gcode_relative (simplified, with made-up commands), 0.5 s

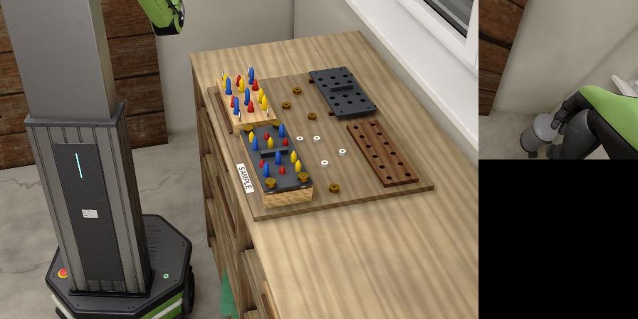R 580 -220 152, 0 0 -100, 97 -23 0, 23, tips 15 28 125, 24 65 125, 7 66 126, -10 40 66. Base. Camera -1641 -623 1060, 79 8 -60, 8 -100 -4

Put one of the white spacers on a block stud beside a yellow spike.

G91 G1 X-0.4 Y-0.6 Z-0.4 A0.0 B0.0 C0.0 S23.0
M100 (base) -0.1 0.0 -15.9
